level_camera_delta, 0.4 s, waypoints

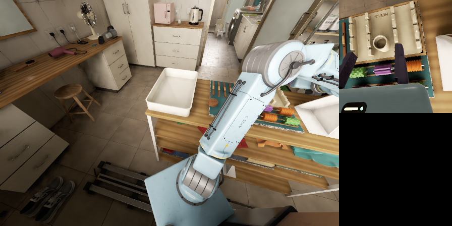R 619 312 454, 21 58 79, 97 0 -25, 72. Base. Camera 493, 0 75 66, 100 0 0

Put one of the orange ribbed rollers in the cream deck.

R536597423492501503495 B500500500
